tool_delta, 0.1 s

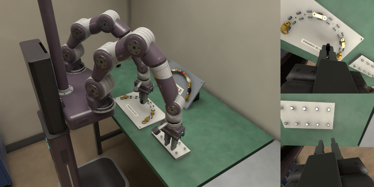R 137 801 727, 0 100 0, 70 0 -72, 26. L 21 818 1068, -1 100 2, 80 2 -60, 10. Base. Camera 1753, 0 59 81, 100 -1 0

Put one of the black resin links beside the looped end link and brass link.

R500500500500500500500 L484550507499500490490 B500500500
